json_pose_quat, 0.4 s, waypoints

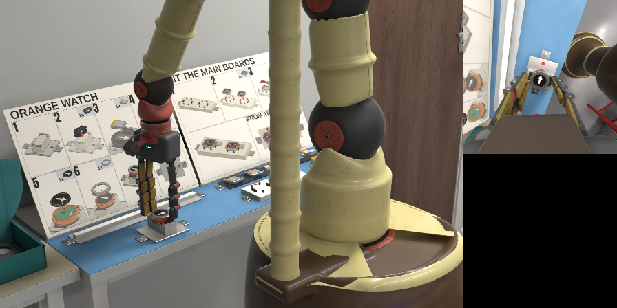R 471 118 60, 1 0 -100, -94 -35 -1, 54. Camera -753 829 721, 75 -56 -36, -60 -80 -2
{"arm": {"position": [0.471, 0.118, 0.060], "rotation": [0.003, -0.823, 0.568, -0.002], "gripper": 0.054}}

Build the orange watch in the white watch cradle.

{"arm": {"position": [0.471, 0.118, 0.061], "rotation": [0.001, -0.990, 0.143, -0.002]}}
